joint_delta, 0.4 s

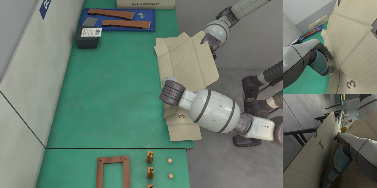R joints 55 21 -56 113 20 -55 -38, 650 142 803, 71 3 -71, 0 100 3, 119, tips 22 -45 129, 30 160 130, 5 160 131. L joints 67 45 -35 86 94 -85 -58, 712 270 853, -8 -7 -99, -12 99 -6, 30, tips 22 -33 153, 30 -84 155, 6 -84 155. Torso joints 442. Base. Camera 851 945 1790, 0 -59 -80, -100 0 0

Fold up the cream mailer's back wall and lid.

R493490496477466494507500t512499497i509485510m500500500 L481508544492585486522509t502506501i500495500m500500500 B500500500
